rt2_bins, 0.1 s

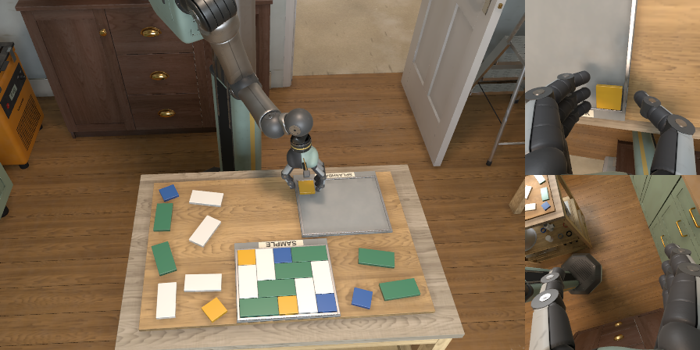R 315 -376 1332, 40 46 -80, 74 -67 -1, 126, tips 0 -75 145, 23 74 147, 0 74 147, -23 74 147. L -37 560 926, -6 14 -99, 85 -51 -13, 58, tips 0 38 145, 23 -37 146, 0 -37 147, -23 -37 147. Base. Camera 596 1315 2063, -36 -56 -75, -84 54 0

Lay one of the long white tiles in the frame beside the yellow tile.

0 128 128 128 128 128 128 0 128 128 128 128 128 128 128 128 128 128 128 128 148 139 129 137 128 120 138 128 128 128 128 128 128 128 128 128 128 128 128 128 128 128
